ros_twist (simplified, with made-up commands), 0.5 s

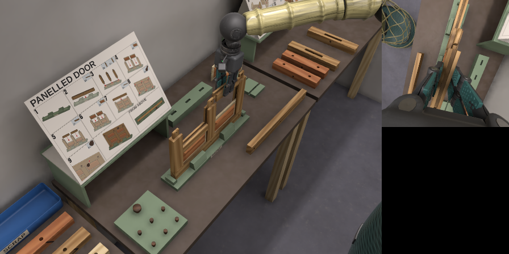R 773 -221 260, 0 10 -100, 100 -7 -1, 21. Camera 285 661 1187, 38 -54 -75, -81 -58 0

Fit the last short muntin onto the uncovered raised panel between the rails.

twist: {linear: {x: 0.002, y: -0.003, z: -0.013}, angular: {x: -0.09, y: 0.00, z: 0.00}}
gripper: {position: 0.000}
